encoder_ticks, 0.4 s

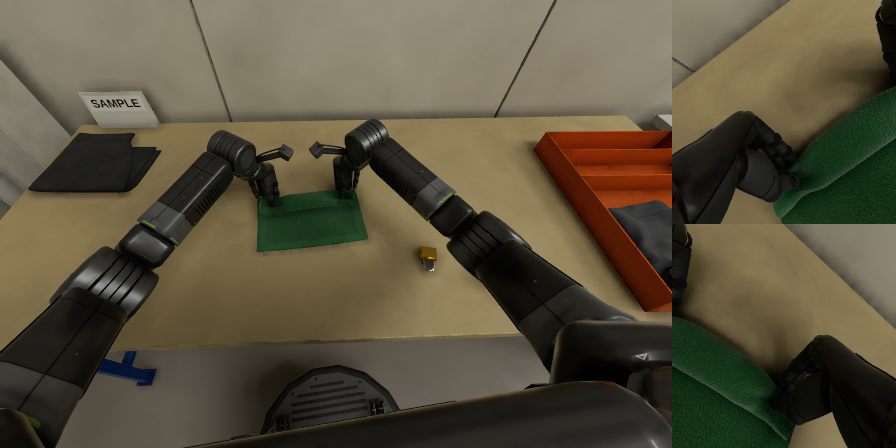R joints 54 15 -46 67 36 -74 31, 600 -97 21, -21 10 -97, 98 9 -20, 8, tips 14 26 125, 18 49 125, 3 49 126, -13 48 122, -28 49 109. L joints 56 15 -51 66 39 -72 34, 599 87 20, -21 -11 -97, -98 9 20, 9, tips 15 -25 125, 23 -48 125, 4 -50 126, -13 -48 122, -28 -49 109. Torso joints 304. Base. Head -8 52. Camera 81 -10 586, 58 -9 -81, -14 -99 0
2657,2217,1525,2807,2458,1208,2402,8,14,26,125,18,49,125,3,49,126,-13,48,122,-28,49,109,2681,2221,1471,2799,2491,1225,2435,9,15,-25,125,23,-48,125,4,-50,126,-13,-48,122,-28,-49,109,304,0,0,2048,1957,2641

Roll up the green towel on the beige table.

2615,2260,1526,2926,2399,1236,2454,0,17,54,116,20,35,119,5,40,122,-13,47,122,-28,49,109,2642,2266,1468,2924,2417,1255,2495,0,17,-54,116,19,-36,119,5,-42,123,-13,-48,121,-28,-49,109,304,0,0,2048,1957,2641
